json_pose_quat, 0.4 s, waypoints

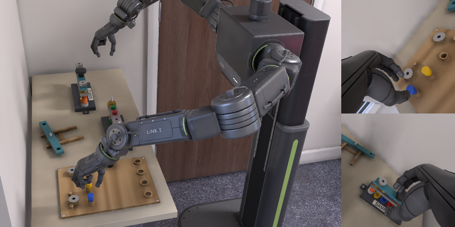R 494 -309 214, 0 0 -100, 100 1 0, 35, tips 13 16 105, 19 63 105, 5 63 105, -8 34 55, -18 33 50. L 615 244 76, 0 -1 -100, -97 25 0, 25, tips 13 -20 104, 20 -58 105, 5 -59 105, -9 -34 56, -18 -33 50. Base. Camera 666 1125 856, -25 -81 -53, -96 27 4
{"right": {"position": [0.494, -0.309, 0.214], "rotation": [0.001, 0.704, 0.710, 0.002], "gripper": 0.035, "thumb": [0.013, 0.016, 0.105], "index": [0.019, 0.063, 0.105], "middle": [0.005, 0.063, 0.105], "ring": [-0.008, 0.034, 0.055], "little": [-0.018, 0.033, 0.050]}, "left": {"position": [0.615, 0.244, 0.076], "rotation": [0.004, 0.611, -0.792, 0.001], "gripper": 0.025, "thumb": [0.013, -0.020, 0.104], "index": [0.020, -0.058, 0.105], "middle": [0.005, -0.059, 0.105], "ring": [-0.009, -0.034, 0.056], "little": [-0.018, -0.033, 0.050]}, "base": [0.000, 0.000, 0.000]}

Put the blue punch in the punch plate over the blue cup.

{"right": {"thumb": [0.013, 0.015, 0.105]}, "left": {"position": [0.617, 0.248, 0.050], "rotation": [-0.001, 0.611, -0.791, 0.000], "thumb": [0.013, -0.022, 0.104], "index": [0.020, -0.057, 0.105], "middle": [0.005, -0.057, 0.105]}}
